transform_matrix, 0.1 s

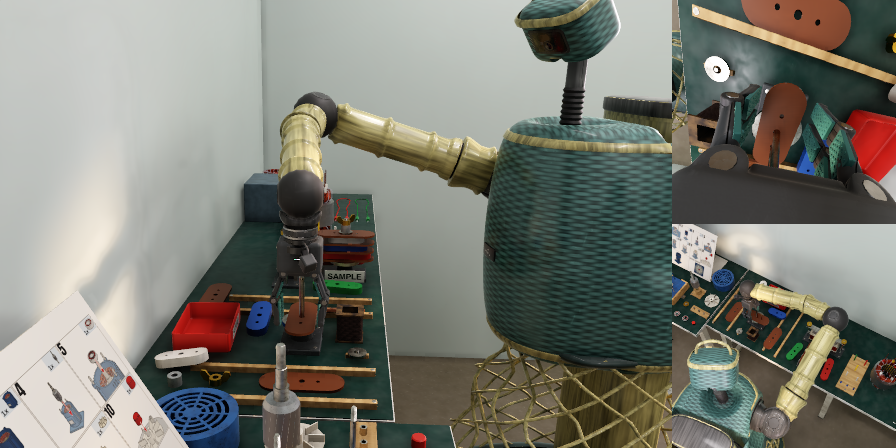R 624 157 79, 0 0 -100, 99 -16 0, 67. Base. Camera 676 1158 534, -11 -96 -27, -99 11 2
matrix: 0.155 0.988 0.005 0.624 0.988 -0.155 0.000 0.157 0.001 0.005 -1.000 0.079; gripper: 0.067
base: 0.000 0.000 0.000

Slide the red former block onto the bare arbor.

matrix: 0.224 0.975 0.004 0.616 0.975 -0.224 0.000 0.126 0.001 0.004 -1.000 0.098; gripper: 0.064
